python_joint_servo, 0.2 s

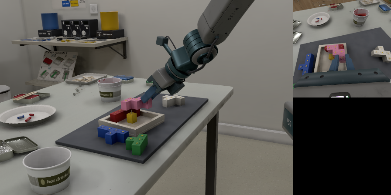R joints -52 41 -60 132 162 15 62, 566 -73 86, 62 -39 -68, -53 -85 0, 20. Torso joints 404. Camera 491 782 344, 9 -95 -29, -100 -8 -3
arm.servo_j([-0.900, 0.721, -1.043, 2.297, 2.831, 0.260, 1.089])
arm.gripper.move(0.020)
torso.move(0.404)

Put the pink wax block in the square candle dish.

arm.servo_j([-0.903, 0.741, -1.043, 2.294, 2.821, 0.268, 1.115])
arm.gripper.move(0.014)
